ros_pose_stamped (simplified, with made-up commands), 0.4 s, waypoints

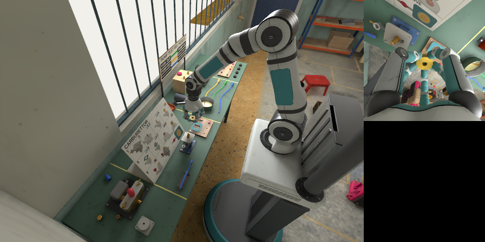R 490 -91 169, 0 -1 -100, -43 -90 1, 33, tips 0 -22 146, 22 -7 146, 14 20 146, -15 21 146, -23 -7 146. Base. Camera 236 612 935, 28 -62 -73, -91 -40 -1
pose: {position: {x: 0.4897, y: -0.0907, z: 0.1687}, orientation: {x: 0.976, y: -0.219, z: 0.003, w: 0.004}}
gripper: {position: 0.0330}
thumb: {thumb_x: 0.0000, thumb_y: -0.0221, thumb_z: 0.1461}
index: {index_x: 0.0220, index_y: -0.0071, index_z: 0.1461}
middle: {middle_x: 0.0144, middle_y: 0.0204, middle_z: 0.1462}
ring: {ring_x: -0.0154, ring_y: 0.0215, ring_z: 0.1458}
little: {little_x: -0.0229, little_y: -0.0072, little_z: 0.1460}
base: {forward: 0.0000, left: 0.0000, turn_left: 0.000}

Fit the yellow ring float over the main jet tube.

pose: {position: {x: 0.4832, y: -0.0089, z: 0.1712}, orientation: {x: 0.976, y: -0.219, z: 0.002, w: 0.000}}
gripper: {position: 0.0180}
thumb: {thumb_x: 0.0000, thumb_y: -0.0132, thumb_z: 0.1417}
index: {index_x: 0.0099, index_y: -0.0033, index_z: 0.1399}
middle: {middle_x: 0.0080, middle_y: 0.0096, middle_z: 0.1410}
ring: {ring_x: -0.0090, ring_y: 0.0121, ring_z: 0.1407}
little: {little_x: -0.0120, little_y: -0.0027, little_z: 0.1410}
